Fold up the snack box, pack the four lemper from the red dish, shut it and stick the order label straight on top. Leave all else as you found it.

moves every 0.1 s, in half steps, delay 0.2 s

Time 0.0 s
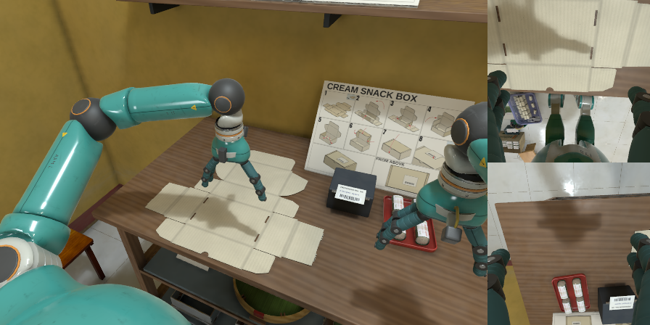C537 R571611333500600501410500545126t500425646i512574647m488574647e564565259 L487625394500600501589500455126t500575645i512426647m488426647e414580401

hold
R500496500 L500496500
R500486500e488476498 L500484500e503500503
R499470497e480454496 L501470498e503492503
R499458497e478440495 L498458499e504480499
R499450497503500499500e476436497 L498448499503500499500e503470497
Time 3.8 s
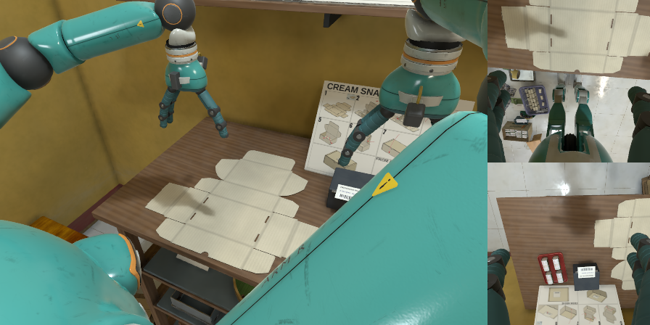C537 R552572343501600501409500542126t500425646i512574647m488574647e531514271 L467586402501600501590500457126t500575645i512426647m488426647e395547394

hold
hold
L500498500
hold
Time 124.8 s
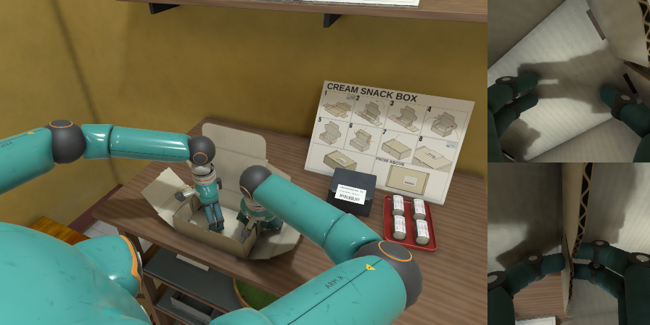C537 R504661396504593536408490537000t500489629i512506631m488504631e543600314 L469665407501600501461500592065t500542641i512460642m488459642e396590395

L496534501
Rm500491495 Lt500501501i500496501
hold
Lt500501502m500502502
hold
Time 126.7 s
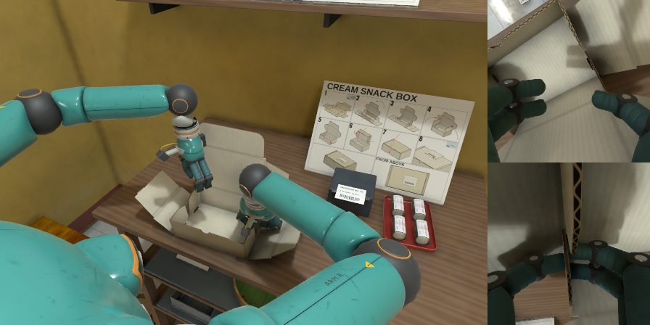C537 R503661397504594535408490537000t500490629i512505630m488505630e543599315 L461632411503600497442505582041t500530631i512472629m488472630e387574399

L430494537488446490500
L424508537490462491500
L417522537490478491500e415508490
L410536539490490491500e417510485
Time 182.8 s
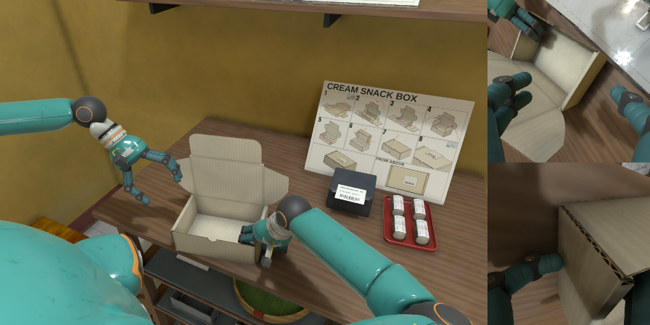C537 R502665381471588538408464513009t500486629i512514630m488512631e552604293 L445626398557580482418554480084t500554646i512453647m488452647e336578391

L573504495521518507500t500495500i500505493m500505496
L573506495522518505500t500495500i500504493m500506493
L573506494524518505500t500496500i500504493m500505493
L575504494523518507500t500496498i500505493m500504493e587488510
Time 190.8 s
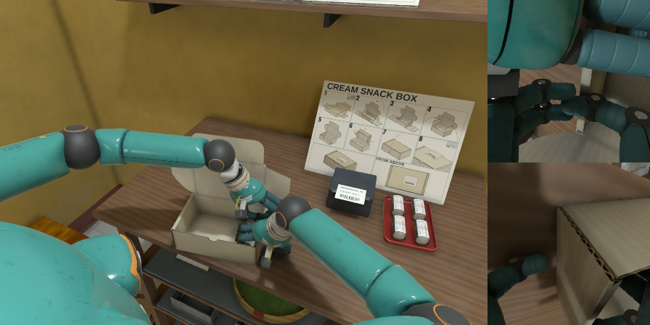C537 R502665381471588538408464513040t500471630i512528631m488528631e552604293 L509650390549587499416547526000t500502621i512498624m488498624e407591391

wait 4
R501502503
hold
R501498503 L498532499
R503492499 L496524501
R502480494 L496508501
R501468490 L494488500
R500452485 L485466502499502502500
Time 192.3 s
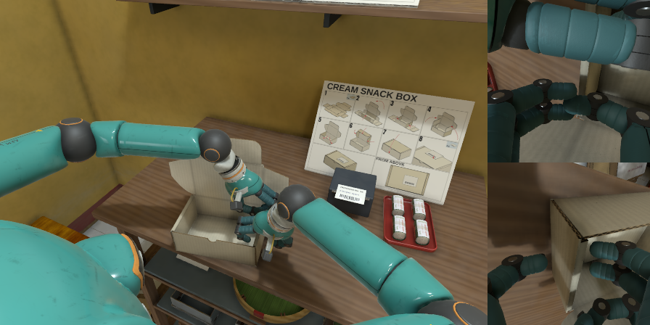C537 R503653378471587539408464513040t500471630i512528631m488528631e555598290 L505643390546589499414545526000t500504622i512499625m488499625e404587393

R542430465477512487500 L403464509502502521500t500507503m500494504e441456521
R544442468475512486500 L399470508502500521500t500497499i500502499m500502499e440456517
R534458477480508490500 L397478508502500520500t500488494i500510494m500510494
R521478488487506494500 L395488509505500516500t500500502i500500501m500500501
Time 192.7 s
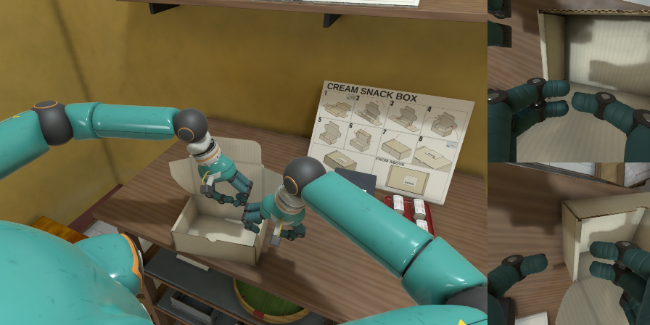C537 R509637370479593531407472522040t500471630i512528631m488528631e559586288 L486634392534594500410533528003t500512627i512492631m488492631e392579398

R508494496 L395496509507500513500t500502504i500498502m500498502
L395502507505500512500t500502504
L400504506505500510500i500499501m500499501
L417502505505500510500t500498501m500500501
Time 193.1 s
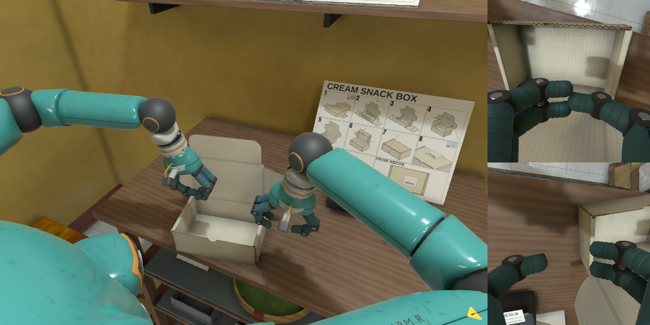C537 R514631367485596523406479528040t500471630i512528631m488528631e559580289 L464630394524597504407522529000t500509627i512495630m488495630e375572400

L440502504504500508500t500498498i500503498m500503498
L466504502t500492494i500508495m500508495
L487504502t500487490i500512492m500512492
Lt500489492
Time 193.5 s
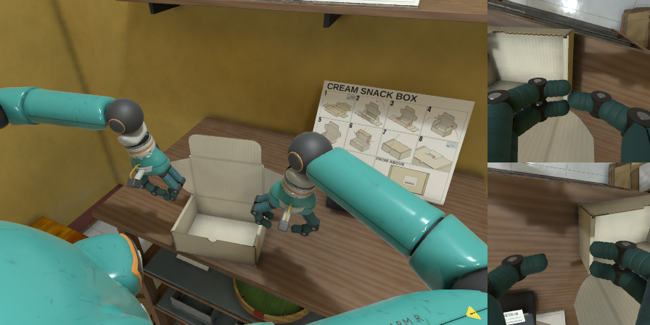C537 R514631367485596523406479528040t500471630i512528631m488528631e559580289 L446630395518598508406515529000t500508629i512494631m488494631e361570399

Lt500494496i500506497m500506497
Lt500498499i500502499m500502499
L502500501t500502502i500499501m500499501
L503496499t500504503i500497502m500497502
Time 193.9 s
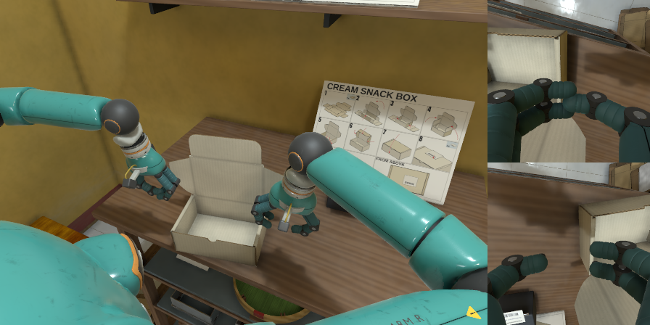C537 R514631367485596522406479528040t500471630i512528631m488528631e559580289 L444631395517598508405514529000t500503625i512499628m488499628e359570399

L504494499502498501500e506488502
L504494499
L504496501
L502494501t500498499i500502499m500502499
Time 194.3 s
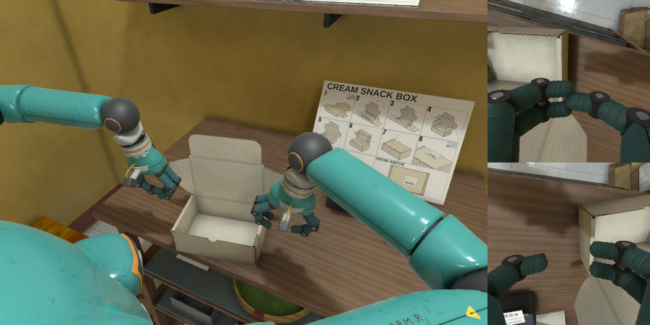C537 R514631367485596522406479528040t500471630i512528631m488528631e559580289 L445630395517598509405514529000t500506628i512496630m488496630e360569399

L503496499t500492495i500507496m500506496
Lt500487491i500511493m500511493
Lt500490493i500509495m500509495
Lt500495497i500505498m500505498
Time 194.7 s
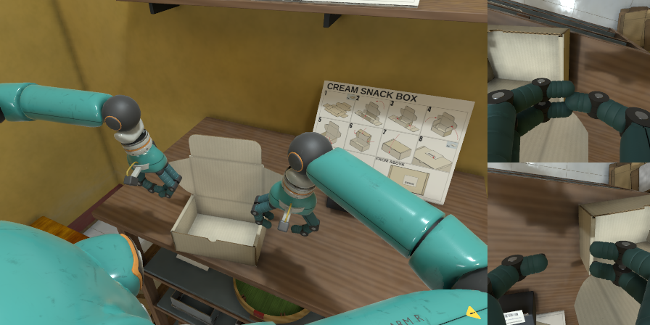C537 R514631367485596522406479528040t500471630i512528631m488528631e559580289 L445628395517598509405514529000t500505627i512498629m488498629e361568399

Lt500499500i500501500m500501500
Lt500502502i500498502m500498502
Lt500516514i500483513m500483513
Lt500540522i500457521m500457521
Lt500556518i500445518m500445518
Lt500555505i500450506m500450506
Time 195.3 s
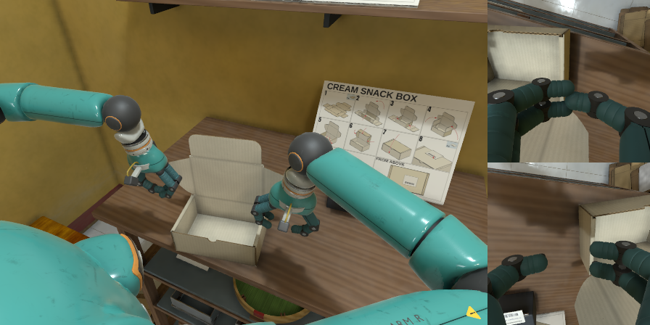C537 R514631367485596522406479528040t500471630i512528631m488528631e559581289 L445628395517598509405514529000t500508631i512495633m488495633e361568399

Li500469497m500469497
Li500480495m500480495
Lt500507498i500489497m500489497
Lt500502499
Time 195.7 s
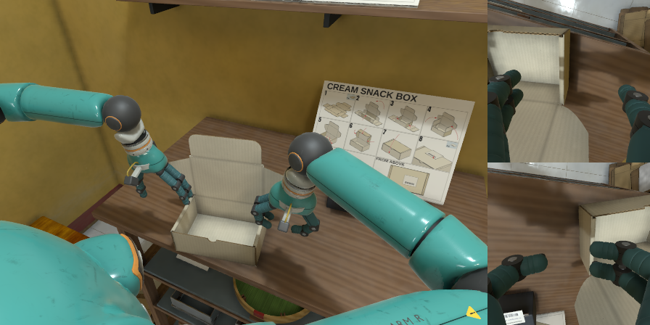C537 R514631367485596522406479528040t500471630i512528631m488528631e559581289 L445628395517598509405514529116t500570648i512436650m488436650e361568399

Rt500499502i500502502m500502502 Li500499499m500499499
Rt500491509i500512510m500511510
Rt500477516i500528516m500528516
Rt500463514i500534514m500534514
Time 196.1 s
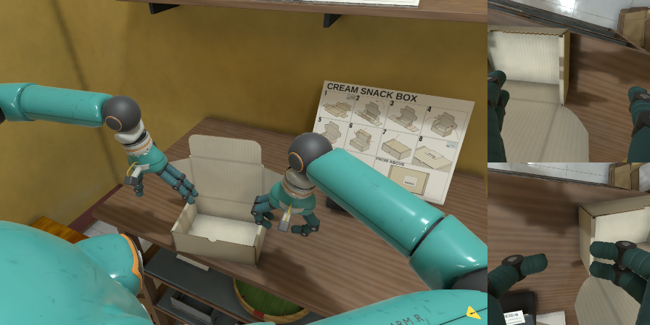C537 R514631367485596522406479528041t500470630i512528631m488529631e559581289 L445628395517598509405514529126t500575646i512426647m488426647e361568399

Rt500466506i500529506m500529506
Rt500478500
Rt500490499i500510499m500510499
Rt500496499
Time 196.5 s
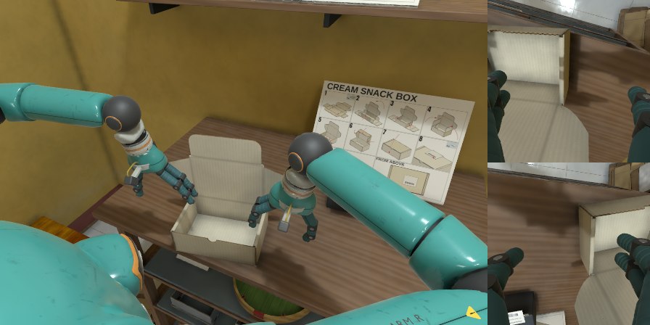C537 R514631367485596522406479528112t500435647i512564648m488564648e559581289 L445628395517598509405514529126t500575646i512426646m488426646e361568399

Rm500503499
R509502499501500498500t500509500i500491500m500491500 L495498503502504501500t500492500i500509500m500509500
R522504496501502498500t500512500i500488500m500488500 L489494507502514501500t500488500i500513500m500513500
R544506495499506497500t500511499i500489499m500489499 L478490516502528501500t500489500i500512500m500512500
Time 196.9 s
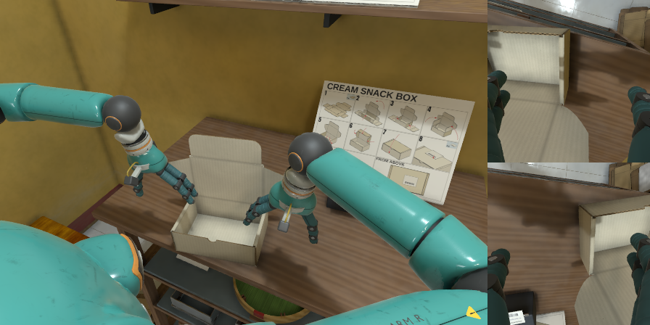C537 R514631367485596522406479528126t500425646i512574647m488574647e559581289 L445628395517598509405514529126t500575646i512426646m488426646e361568399

R569510492499508496500t500508499i500490499m500490499 L465486525502542501500t500491500i500511500m500512500
R586512491500510494500t500506500i500489500m500489500 L455482530504552501500t500493500i500512500m500512500
R595514490499512491500t500506500i500488500m500488500 L451478531504558501500t500494500i500512500m500512500
R600514489498512493500t500506500i500488500m500488500 L448478532504562501500t500494499i500511500m500512500
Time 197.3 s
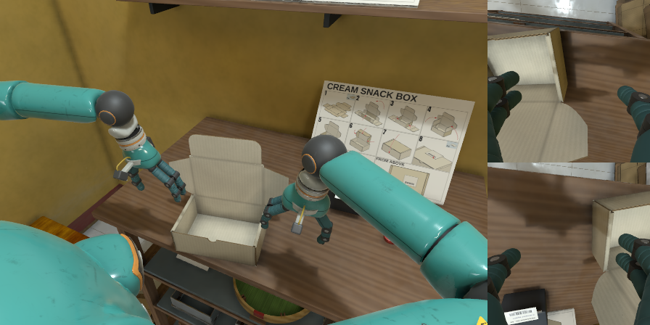C537 R523632366488597523407481532104t500439646i512559647m488559647e560580285 L441626398518598507412512547104t500562646i512441647m488441647e355567398

R600514489500510494500t500507500i500488500m500488500 L450478533506562502500t500493499i500512500m500512500
R593514489500510492500t500508500i500488500m500488500e503486476 L450480533506562502500t500492500i500512500m500512500
R585512491499510491500t500508500i500488500m500488500 L450478533503562503500t500491500i500512500m500512500
R563508492499508496500t500509500i500488500m500488500 L449478535503562503500t500491500i500512500m500512500
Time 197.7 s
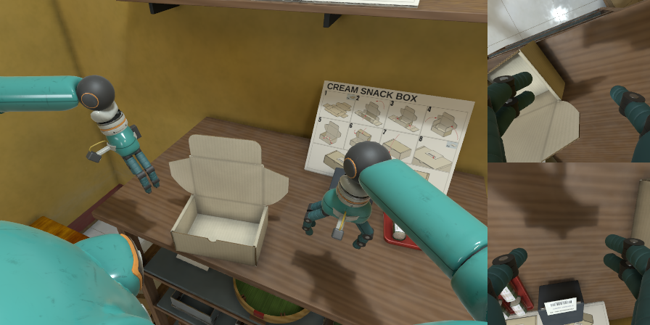C537 R545635364495597523409486539082t500446646i512545647m488545647e562578277 L430622405519598503441509580081t500554645i512455647m488456647e344564394

R537506495499504497500t500509500i500495500m500495500 L449478535506562502500t500491500i500512500m500512500e472486483
R517504499t500509500i500495500m500495500 L450480533506562502500t500491500i500507500m500505500e474486483
R504500499501502498500t500511500i500497500m500497500 L450478533506562502500t500488500i500505500m500505500e477488487
Rt500501500i500499500m500498500 L451482531504560501500t500488500i500504500m500504500
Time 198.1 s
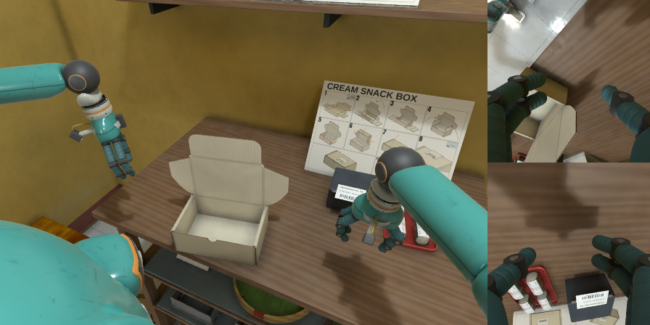C537 R559637362499598522411489544059t500456646i512532647m488532647e562576275 L419617412517598498482505598056t500543646i512469647m488470647e337562391

R500500500t500507499i500493499m500492499 L453478531504558501500t500488500
Rt500504500i500499500m500499500 L463480526504550501500t500495499i500507499m500506499
Rt500505500 L473490519504536501500t500497500i500501500m500501500
Rt500504500i500498500m500499500 L484494512502520501500t500494499i500504499m500504499
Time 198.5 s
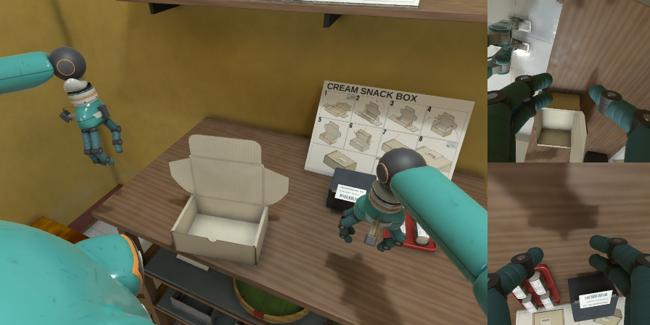C537 R559637362500597522411490545048t500464646i512529647m488529647e562576274 L408612418515599495526501597037t500530646i512475647m488475647e332560388

Rt500502500i500501500m500501500 Lt500498500i500498500m500498500
hold
hold
B500499501
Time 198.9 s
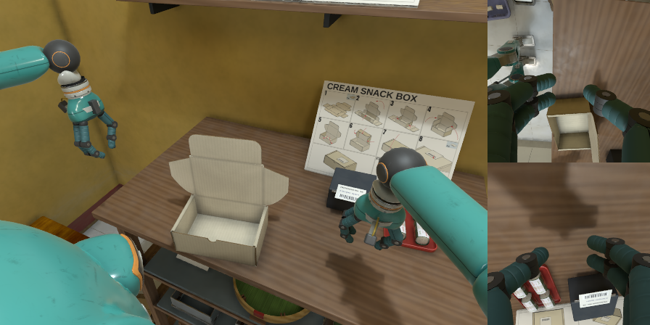C537 R559637362500597522411490545041t500469646i512527646m488527647e562576274 L404611421513599494543500591028t500524645i512478646m488478646e331560387

B501495505
B502489510
B503483516
B504478521
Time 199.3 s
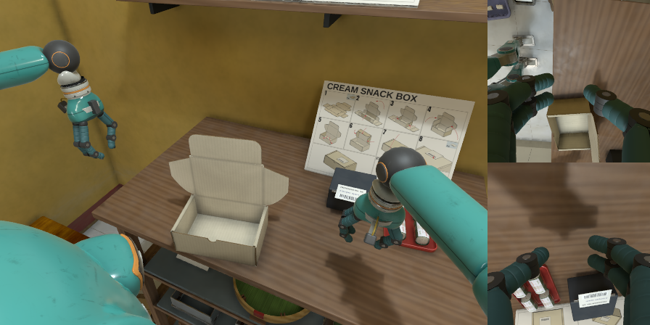C537 R559637363500597522411490545042t500470646i512529647m488528647e563576275 L404611421513599494542500591031t500525645i512476646m488476646e332560387

B506473526
B506469529
B507467532
B507465533
